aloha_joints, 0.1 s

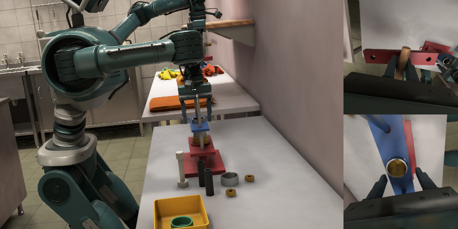R joints 93 11 -101 101 -89 80 0, 381 21 160, 0 -1 -100, -100 1 0, 72. L joints 134 55 -117 100 -65 96 -140, 433 295 369, -1 0 -100, -1 -100 0, 22. Torso joints 394. Base. Camera 320 -1335 496, -2 97 -22, 99 -1 -11
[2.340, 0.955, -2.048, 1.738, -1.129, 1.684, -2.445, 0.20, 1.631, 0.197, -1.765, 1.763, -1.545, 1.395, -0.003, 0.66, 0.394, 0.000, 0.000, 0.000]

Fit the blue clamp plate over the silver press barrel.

[2.343, 0.954, -2.046, 1.737, -1.127, 1.687, -2.445, 0.00, 1.650, 0.207, -1.746, 1.776, -1.526, 1.409, -0.006, 0.66, 0.394, 0.000, 0.000, 0.000]
